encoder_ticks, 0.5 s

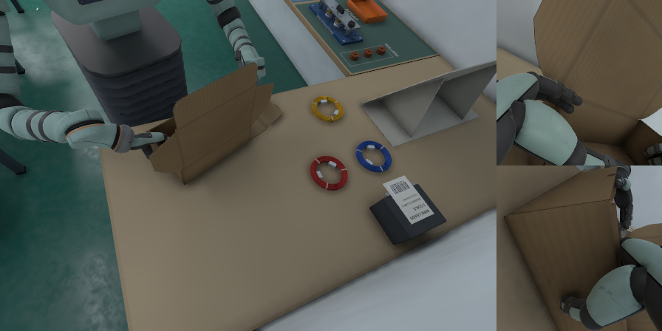R joints 26 31 -20 108 82 -72 -50, 492 -107 34, 53 15 -83, -8 99 13, 5, tips 13 32 102, 18 48 104, 3 49 104. L joints 8 29 -15 105 113 -32 10, 464 112 76, 8 -99 -14, -99 -5 -16, 73, tips 20 2 104, 18 -83 106, 3 -83 106. Torso joints 227. Base. Camera 855 -199 628, -34 38 -86, 61 79 10
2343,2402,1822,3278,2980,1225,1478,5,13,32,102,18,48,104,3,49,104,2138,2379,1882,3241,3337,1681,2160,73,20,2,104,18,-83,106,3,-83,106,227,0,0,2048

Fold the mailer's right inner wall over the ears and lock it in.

2355,2397,1797,3267,2938,1211,1496,0,15,51,95,17,38,101,4,41,102,2136,2364,1887,3222,3355,1665,2137,76,5,6,102,18,-82,106,-2,-81,105,226,0,0,2048
